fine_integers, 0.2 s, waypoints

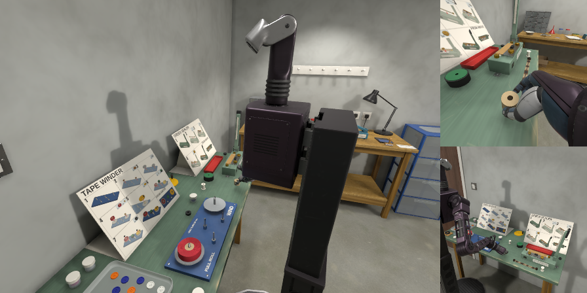R 297 -364 50, 60 7 -80, 12 -99 0, 16, tips 12 19 104, 13 58 105, 5 37 57, -8 34 51, -18 33 46. Base. Camera -87 598 686, 43 -82 -38, -89 -46 1
29682,-36441,4962,-29384,-1778,-9785,1607,1244,1893,10426,1263,5849,10509,523,3671,5678,-838,3396,5118,-1751,3312,4630,0,0,0

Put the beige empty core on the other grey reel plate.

30289,-31175,6619,-29068,-2860,-9692,104,1377,3660,9995,1504,4179,10047,521,3668,5511,-840,3399,4947,-1734,3309,4464,1,-10,-1
